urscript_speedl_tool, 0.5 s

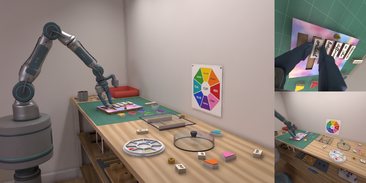R -203 368 1754, 27 95 16, 82 -31 48, 23. Base. Camera 414, -1 16 99, 100 3 0

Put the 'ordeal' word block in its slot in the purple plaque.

speedl(in_tool([0.003, -0.003, 0.010, -0.06, 0.00, 0.00]), a=5)
rq_move(216)
set_base([0.000, 0.000, 0.000])
